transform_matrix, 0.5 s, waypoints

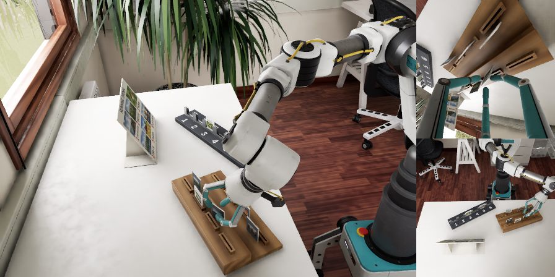R 642 193 88, 37 -43 -83, 75 66 -1, 26, tips 0 -20 200, 17 9 200, -16 10 200. Camera 647 819 744, 1 -82 -57, -100 2 -5
matrix: -0.550 0.749 0.369 0.642 0.616 0.662 -0.426 0.193 -0.564 -0.007 -0.826 0.088; gripper: 0.026; thumb: 0.000 -0.020 0.200; index: 0.017 0.009 0.200; middle: -0.016 0.010 0.200

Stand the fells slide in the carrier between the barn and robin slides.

matrix: -0.550 0.749 0.369 0.642 0.617 0.662 -0.425 0.194 -0.563 -0.006 -0.827 0.082; gripper: 0.018; thumb: 0.000 -0.015 0.200; index: 0.012 0.006 0.200; middle: -0.012 0.007 0.199
